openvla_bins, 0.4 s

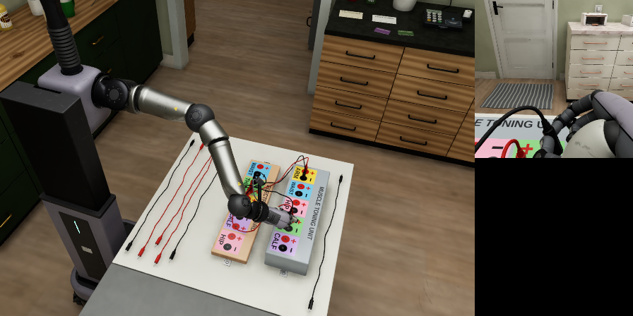R 167 184 1317, 45 8 89, 79 43 -44, 0, tips 17 30 89, 15 48 91, 6 38 52, -8 36 47. Base. Camera 1185, 1 -72 -69

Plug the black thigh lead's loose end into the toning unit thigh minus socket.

129 131 130 129 127 128 1 126 120 136 126 134 135 128 129 127 128 128 127 128 128 128
